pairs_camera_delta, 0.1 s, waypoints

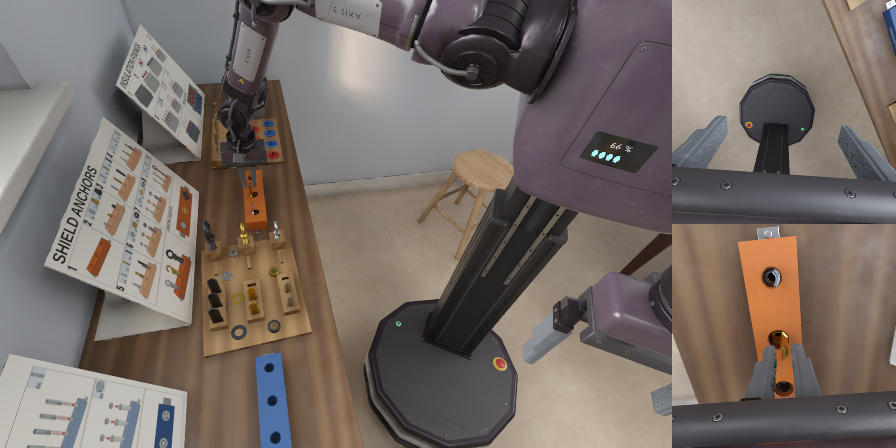R -237 -114 957, -5 66 75, -98 12 -18, 15. L 258 149 347, -5 66 75, -92 -32 23, 110. Base. Camera 730, 5 -66 -75

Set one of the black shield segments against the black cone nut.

R: position x=+0 y=-2 z=-11 rotation rx=+0.0 ry=+0.0 rz=+0.0 grip=+5 | L: position x=+0 y=+0 z=+1 rotation rx=+0.0 ry=-0.1 rz=+0.1 | base forward=+0 left=+0 turn_left=+0.0
